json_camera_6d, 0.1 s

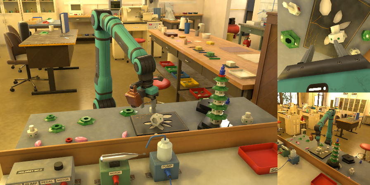R 45 75 1218, 8 89 44, 72 26 -64, 65. Camera 619, 0 -93 -37
{"arm": {"position": [0.045, 0.075, 1.218], "rotation": [0.687, -0.368, 0.627, 0.723, 0.256, -0.642], "gripper": 0.065}}

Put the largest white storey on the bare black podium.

{"arm": {"position": [0.044, 0.080, 1.211], "rotation": [0.433, -0.377, 0.819, 0.901, 0.158, -0.403], "gripper": 0.065}}
